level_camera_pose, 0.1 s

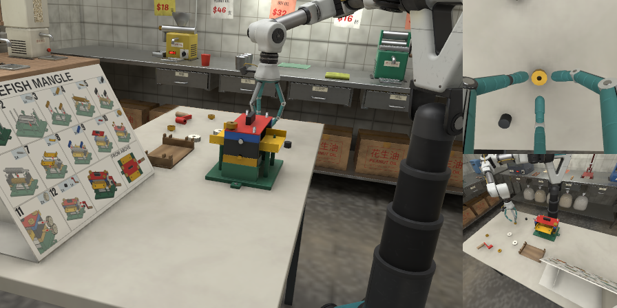R 130 363 1348, 0 100 0, 70 0 71, 39, tips 0 -26 200, 23 13 200, -22 13 200. Base. Camera 413, 2 34 94, 100 -6 0
R532591587500600500570500571039t500500500i500500500m500500500 B500500500

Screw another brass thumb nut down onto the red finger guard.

R532591587500600500569500572039i500501500
